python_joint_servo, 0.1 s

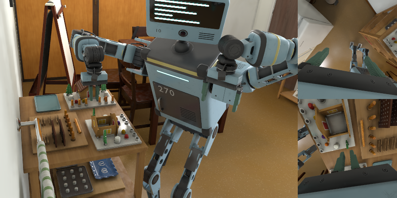R joints 135 61 -97 126 103 -93 5, 396 -263 141, 0 0 -100, 86 -50 0, 17. L joints 23 126 35 126 -44 90 -132, 316 295 289, 0 0 -100, 0 -100 0, 110. Torso joints 416. Base. Camera 1252 622 740, -75 -51 -43, -59 80 8
right.servo_j([2.359, 1.063, -1.695, 2.202, 1.803, -1.615, 0.088])
right.gripper.move(0.017)
left.servo_j([0.399, 2.204, 0.605, 2.198, -0.761, 1.564, -2.300])
left.gripper.move(0.110)
torso.move(0.416)
base.move(0.000, 0.000, 0.000)

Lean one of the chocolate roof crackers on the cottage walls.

right.servo_j([2.397, 1.060, -1.717, 2.197, 1.825, -1.615, 0.084])
left.servo_j([0.401, 2.204, 0.606, 2.197, -0.760, 1.565, -2.300])
